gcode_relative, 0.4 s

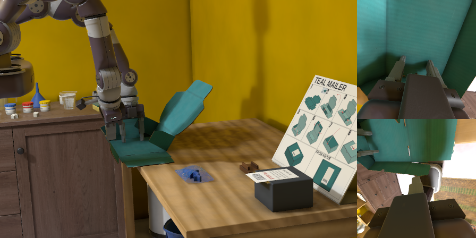R 379 -181 875, 4 44 -90, 9 -89 -44, 0. L 490 62 797, 0 -16 -99, -100 -1 0, 57. Base. Camera 133 -2035 1322, 24 95 -21, 97 -25 -4

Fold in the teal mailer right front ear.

T1 G91 G1 X-27.5 Y9.0 Z-52.2 A1.3 B3.5 C-2.8 S0.4
T2 G91 G1 X0.1 Y0.0 Z-0.1 A0.0 B0.0 C0.0 S57.0
